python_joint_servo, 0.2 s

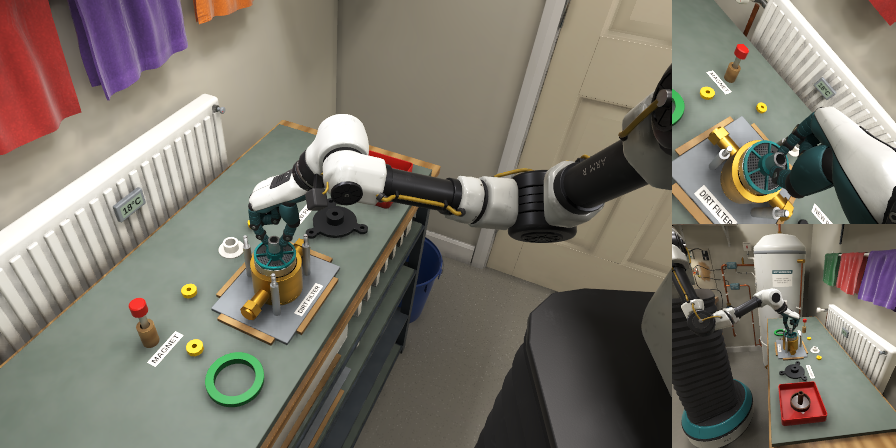R joints 3 33 107 26 -69 16, 470 -386 148, 3 2 -100, 100 -9 3, 6, tips 15 32 124, 15 61 125, 7 45 63, -10 42 56, -22 42 51. Torso joints 447. Base. Camera 336 234 756, 3 -74 -67, -100 -6 2
arm.servo_j([0.056, 0.579, 1.867, 0.447, -1.211, 0.272])
arm.gripper.move(0.006)
arm.move_thumb(0.015, 0.032, 0.124)
arm.move_index(0.015, 0.061, 0.125)
arm.move_middle(0.007, 0.045, 0.063)
arm.move_ring(-0.010, 0.042, 0.056)
arm.move_little(-0.022, 0.042, 0.051)
torso.move(0.447)
base.move(0.000, 0.000, 0.000)

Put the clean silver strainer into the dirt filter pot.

arm.servo_j([0.054, 0.574, 1.860, 0.443, -1.203, 0.268])
arm.gripper.move(0.000)
arm.move_thumb(0.016, 0.045, 0.120)
arm.move_index(0.017, 0.048, 0.121)
arm.move_little(-0.022, 0.041, 0.051)
